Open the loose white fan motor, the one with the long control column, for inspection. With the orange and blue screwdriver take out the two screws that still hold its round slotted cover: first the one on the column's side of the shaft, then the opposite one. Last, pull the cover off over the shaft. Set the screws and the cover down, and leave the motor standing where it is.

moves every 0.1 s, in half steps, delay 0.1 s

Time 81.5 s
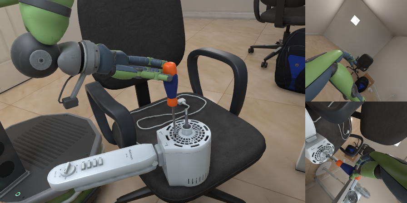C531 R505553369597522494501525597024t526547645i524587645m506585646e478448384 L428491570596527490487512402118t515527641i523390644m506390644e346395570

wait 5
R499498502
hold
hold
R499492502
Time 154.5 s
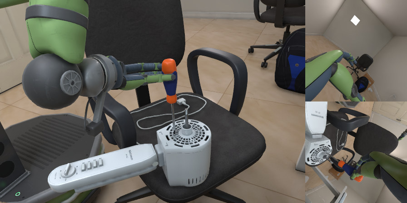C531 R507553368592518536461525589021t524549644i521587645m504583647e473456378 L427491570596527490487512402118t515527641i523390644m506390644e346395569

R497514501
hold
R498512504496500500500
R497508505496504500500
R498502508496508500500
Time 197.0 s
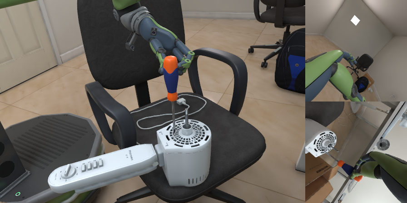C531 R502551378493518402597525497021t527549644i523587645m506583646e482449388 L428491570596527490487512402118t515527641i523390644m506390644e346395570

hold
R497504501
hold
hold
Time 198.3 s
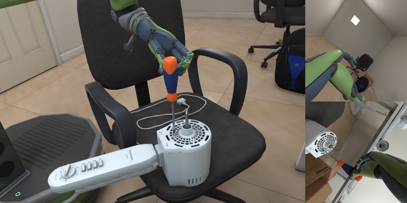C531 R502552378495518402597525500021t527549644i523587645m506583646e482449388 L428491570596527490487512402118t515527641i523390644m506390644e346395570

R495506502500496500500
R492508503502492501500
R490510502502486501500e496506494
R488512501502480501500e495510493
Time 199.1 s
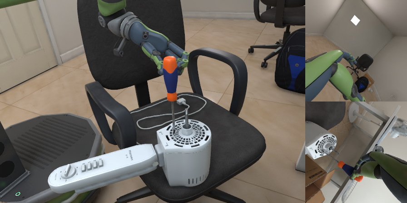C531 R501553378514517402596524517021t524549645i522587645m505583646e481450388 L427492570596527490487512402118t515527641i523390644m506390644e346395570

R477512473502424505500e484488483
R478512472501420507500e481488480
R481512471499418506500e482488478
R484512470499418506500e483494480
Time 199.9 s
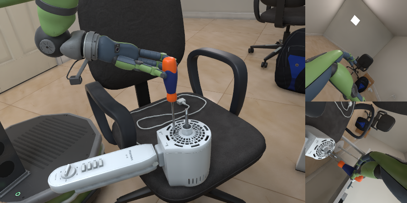C531 R502553372582516445551523583021t524549644i522587645m505583647e476447382 L427491570596527490487512402118t515527641i523390644m506390644e346395570

R502512470496416507500
R503512470497416505500
R508514470497416505500
R512514475496416505500e492536489
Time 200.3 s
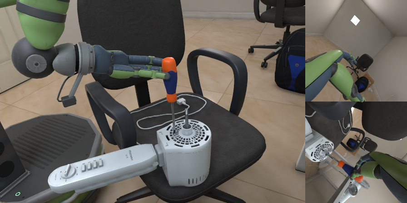C531 R504553370598516485511523597021t524549644i522587645m505583647e475449381 L427491570596527490487512402118t515527641i523390644m506390644e346395570

R516514477496416505500e485540481
R517512479494420504500
R511512483494440504500
hold
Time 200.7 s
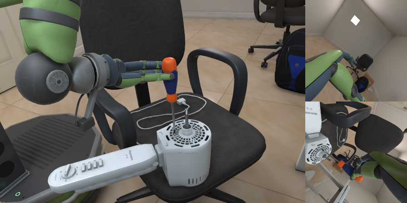C531 R507553368595516528469523592021t524549644i521587645m505583647e473454378 L427491570596527490487512402118t515527641i523390644m506390644e346395570

hold
hold
R497514501
hold
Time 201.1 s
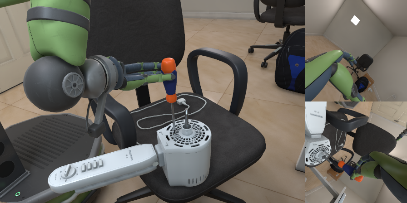C531 R507553368591517537460524589021t524549644i521587645m505583647e473457378 L427491570596527490487512402118t515527641i523390644m506390644e346395570

R498512504496500500500
R497508505496504500500
R498502508496508500500
R498498508495512502500
R496492507496512500500
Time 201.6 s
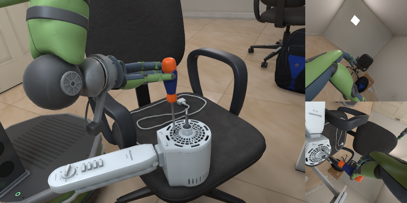C531 R507553369592517534463524590021t525549644i522587645m505583647e473456378 L427491570596527490487512402118t515527641i523390644m506390644e346395570

R497486505
R494482508496520498500
R488482510498544499500
R482488518498576499500
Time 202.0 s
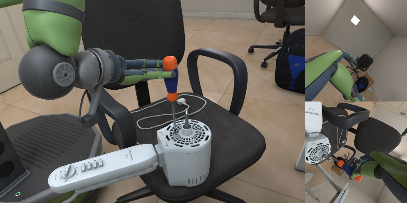C531 R507551369595518526470525592021t527549644i523587645m506583647e474452379 L428491569596527490487512402118t515527641i523390644m506390644e346395570

R479492525500600500500
R479496534500612500500
R482498538502612501500
R486500538502610501500
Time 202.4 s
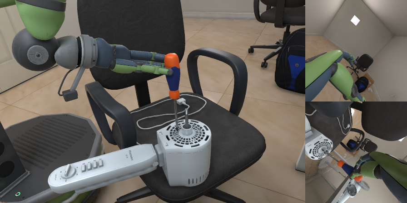C531 R505550370595517474521525594021t527549644i523587645m506583647e473443379 L427491570596527490487512402118t515527641i523390644m506390644e346395570

R491500536501606503500
R495500533501602503500
R499500533499600502500e524510523
R505498531500598500500e523522525
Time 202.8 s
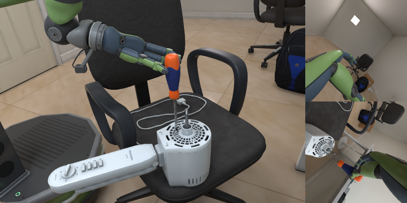C531 R503550373565518426569525567021t527549644i523587645m506583647e476441382 L428491570596527490487512402118t515527641i523390644m506390644e346395570

R509498531500600500500e525524526
R514498527500598500500e523530525
R519502525500598500500e523536522
R515504520500580500500
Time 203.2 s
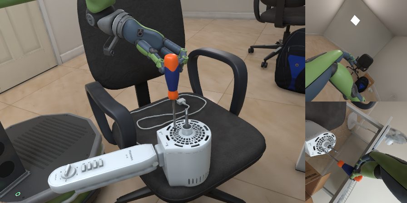C531 R502550376518518403594526522021t527549644i523587645m506583647e479444386 L428491570596527490487512402118t515527641i523390644m506390644e346395570

R507506512501546498500
R500506504501516498500
R496506500501498498500
R496506498500494500500
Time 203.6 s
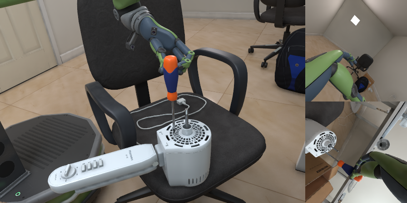C531 R502551378492518402597525497021t527549644i523587645m506583647e482449388 L428491570596527490487512402118t515527641i523390644m506390644e346395570

R496506500500494500500
R497504501
hold
hold
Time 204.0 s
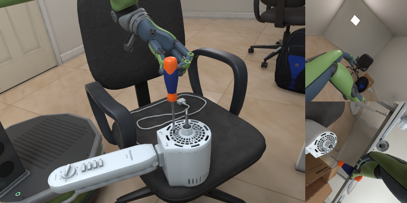C531 R502552378495518402597525500021t526549644i523587645m506583646e482449388 L427491570596527490487512402118t515527641i523390644m506390644e346395570

hold
R496502500
R495504502502498501500
R495506502502496501500
R493508501502492501500
R491510500502486501500
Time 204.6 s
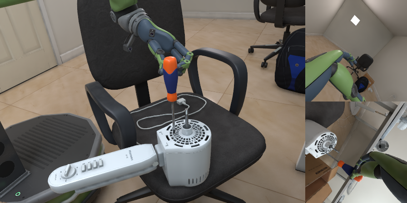C531 R502552378496518402597525501021t526549644i523587645m506583646e482449388 L428491570596527490487512402118t515527641i523390644m506390644e346395570

R487512498502480501500
R486514497502472501500e495506493
R481516493501462503500e495504493
R479514488501448503500e489498486
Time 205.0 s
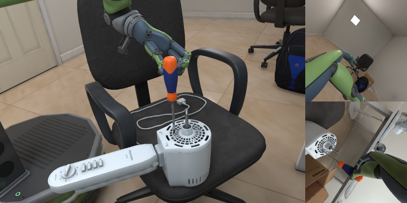C531 R501553379506518402597524510021t525549645i522587645m505583646e482450388 L427492570596527490487512402118t515527641i523390644m506390644e346395570

R477514480500434504500e487494485
R477512473500424504500e485488481
R478512472501420507500e484488483
R482512469501418507500e481488480
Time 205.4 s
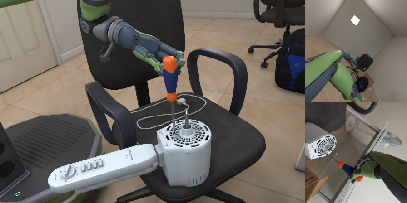C531 R501553376536516408589523539021t524549645i522587645m505583647e480449386 L427492570596527490487512402118t515527641i523390644m506390644e346395570

R484512468501418507500e483488480
R487512467499416506500e483496480
R491512469499416506500
R493512468496416507500
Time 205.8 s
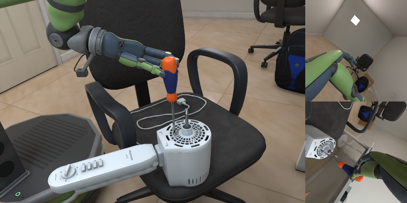C531 R501553373571517432564523573021t524549644i522587645m505583647e477447383 L427491570596527490487512402118t515527641i523390644m506390644e346395570

R498512468496416507500
R502512470496416507500
R504514469497416505500
R508514470496416505500
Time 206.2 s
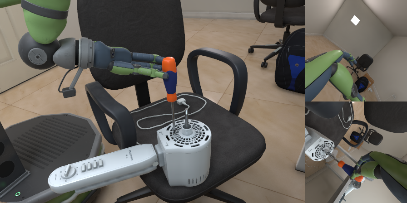C531 R503553370594516469527523593021t524549644i522587645m505583647e476448381 L427491570596527490487512402118t515527641i523390644m506390644e346395570

R511514472496416505500e489538486
R516514477496416505500e486536484
R517512479494420504500e487542485
R512512484494440504500
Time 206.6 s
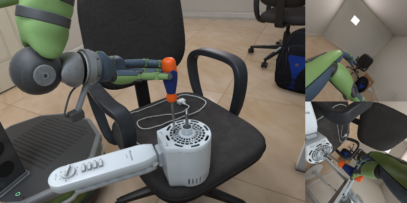C531 R505553369598516513484523596021t524549644i521587645m505583647e474453379 L427491570596527490487512402118t515527641i523390644m506390644e346395570

hold
hold
hold
hold
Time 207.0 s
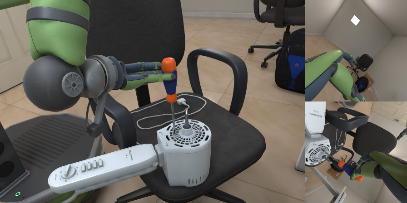C531 R507553368592517536460523589021t524549644i521587645m505583647e473457378 L427491570596527490487512402118t515527641i523390644m506390644e345395569

hold
R496510503496502500500
R497506505496506500500
R496500507496510500500
R498496508495514502500
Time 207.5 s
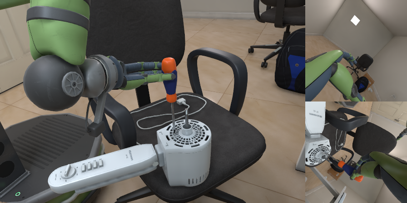C531 R507553368592517535461523589021t525549644i522587645m505583647e473456378 L427491570596527490487512402118t515527641i523390644m506390644e345395569

R496488507
R497482505496510500500
R492482507496530498500
R485484513498558499500
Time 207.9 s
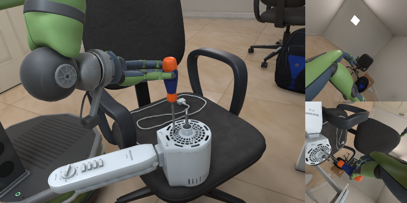C531 R507552369594519529467524591021t526549644i523587645m506583647e474452379 L428491569596527490487512402118t515527641i523390644m506390644e345395569

R481492522501590498500
R479494530500608500500
R481498535500614500500
R484498537501612503500
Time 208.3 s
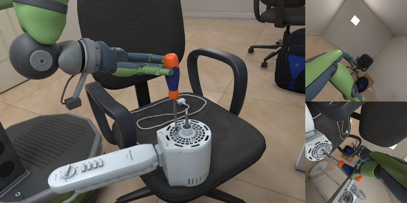C531 R506550369598517490506525597021t527549644i523587645m506583647e473444379 L427491570596527490487512402118t515527641i523390644m506390644e345395569

R487500536501608503500
R492500534502604501500
R497500534500600500500e523512520
R502500532500598500500e525516521
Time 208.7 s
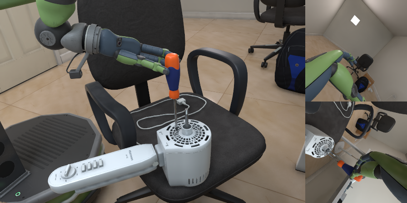C531 R503550372574518436560525576021t527549644i523587645m506583647e475441382 L427491570596527490487512402118t515527641i523390644m506390644e345395569

R506498529499598502500e524520523
R511500528500596500500e527524527
R515500525500596500500e525528526
R518502522500592500500e521536521
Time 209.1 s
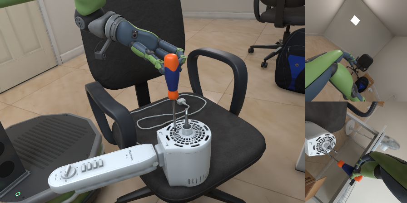C531 R502550375531518407590525535021t527549644i523587645m506583647e479444385 L428491570596527490487512402118t515527641i523390644m506390644e346395570

R512504517500566500500e515526514
R505506509503534499500
R496506503501506498500
R496506498501494498500
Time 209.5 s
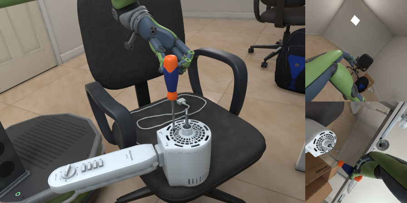C531 R502551378493518402597526497021t527549644i523587645m506583647e482448388 L428491570596527490487512402118t515527641i523390644m506390644e346395570

R496506498
R497506501
hold
hold
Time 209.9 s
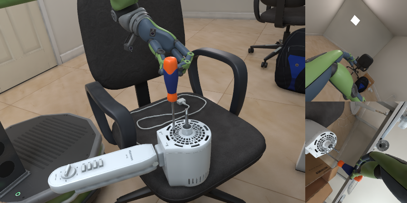C531 R502552378495519402597525500021t527549644i523587645m506583647e482449388 L427491570596527490487512402118t515527641i523390644m506390644e346395570

hold
R496502500
R496504500502498501500
R493506501502496501500
R493508501502492501500
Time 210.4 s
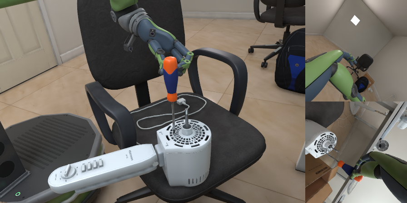C531 R502552378495518402597525500021t526549644i523587645m506583646e482449389 L428491570596527490487512402118t515527641i523390644m506390644e346395570

R491510500501486503500
R488512501501480503500
R486514497501470503500e495506493
R481516493501462503500e491504487
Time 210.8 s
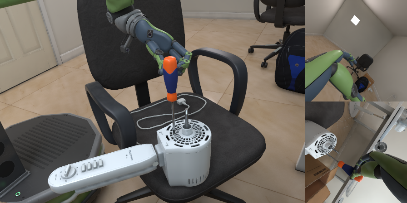C531 R502553378502518402597524506021t525549645i522587645m505583646e482449389 L427491570596527490487512402118t515527641i523390644m506390644e346395570

R478514485501448503500e489498486
R477514480502434505500e487490485
R477514475502424505500e483490480
R478512472501420507500e481488480
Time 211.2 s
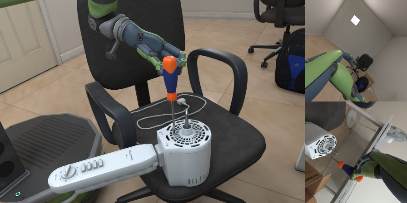C531 R501553377526517405593523530021t524549645i522587645m505583646e481449387 L427491570596527490487512402118t515527641i523390644m506390644e346395570

R481512471499418506500e485488481
R484512468499418506500e483492480
R489512468499416506500
R492512467499416506500
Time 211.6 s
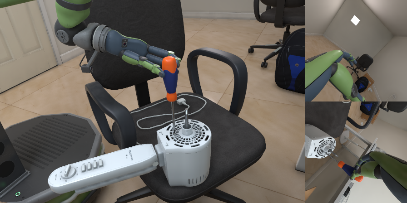C531 R501553374563517424572523565021t524549644i522587645m505583647e478447384 L427492570596527490487512402118t515527641i523390644m506390644e346395570

R493512468498416508500
R495512469496416507500
R500512469496416507500
R504514469496416505500
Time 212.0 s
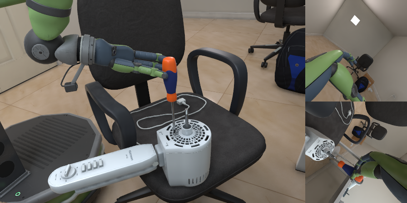C531 R502553371590517459537523590021t524549644i522587645m505583647e476447381 L427491570596527490487512402118t515527641i523390644m506390644e346395570

R510514471496416505500
R512514475496416505500e489536486
R516512477496416505500e485538481
R516512477494420504500e486540482
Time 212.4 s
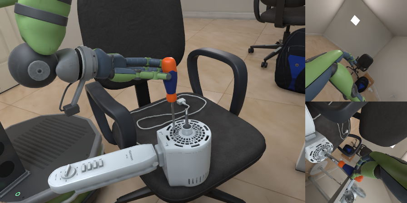C531 R505553369599516502495523597021t524549644i521587645m505583647e475451380 L427491570596527490487512402118t515527641i523390644m506390644e346395570

R511512483494440504500
hold
hold
R498514499
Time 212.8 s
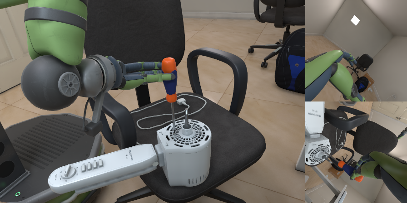C531 R507553368592517535462523589021t524549644i521587645m504583647e473456378 L427491570596527490487512402118t515527641i523390644m506390644e345395569

hold
hold
R498510504495502502500
R497504505495506502500
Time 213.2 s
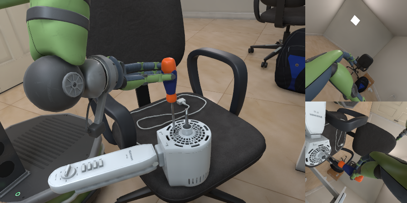C531 R507553368591518537460523589021t524549644i521587645m504583647e473457378 L427491570596527490487512402118t515527641i523390644m506390644e345395569

R498500508495510502500
R496496507494512499500
R496488507496510500500
R497484505496512498500
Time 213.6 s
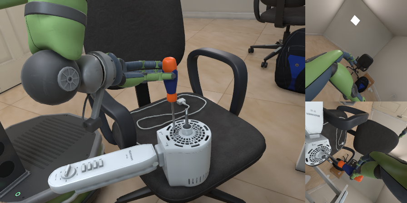C531 R507552369593519531465524591021t526549644i522587645m505583647e473454378 L428491570596527490487512402118t515527641i523390644m506390644e345395569

R492482507498532499500
R485484513498558499500
R479490521500588500500
R479494530500606500500
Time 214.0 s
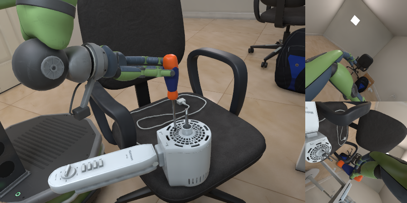C531 R507550369597519517479525595021t527549644i523587645m506583647e474448379 L428491569596527490487512402118t515527641i523390644m506390644e345395569

R481498535500614500500
R484500537499612502500
R487500536501608503500
R492500534501604503500
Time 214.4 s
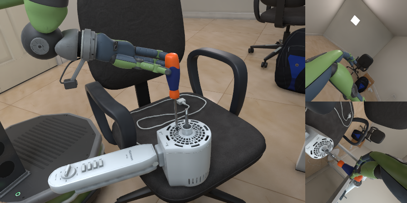C531 R504550371587518453542525587021t527549644i523587645m506583647e473441380 L427491570596527490487512402118t515527641i523390644m506390644e345395569

R498498532502600501500
R502498532500598500500e526514524
R506498529500598500500e527520527
R511498528500598500500e524522523
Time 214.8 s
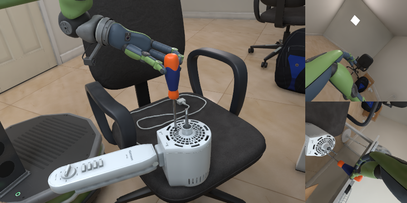C531 R502550374549519415581525553021t527549644i523587645m506583647e477441384 L428491570596527490487512402118t515527641i523390644m506390644e345395569

R516502526500596500500e524528523
R518504522500592500500e523532522
R512504517500566500500e515528514
R504506511502534501500
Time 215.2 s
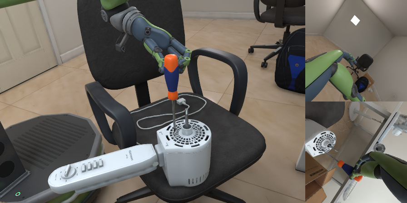C531 R502550377501518402597525506021t527549644i523587645m506583646e481445388 L428491570596527490487512402118t515527641i523390644m506390644e346395570

R496506503501506498500
R496506498501494498500
R496506498
R497504501
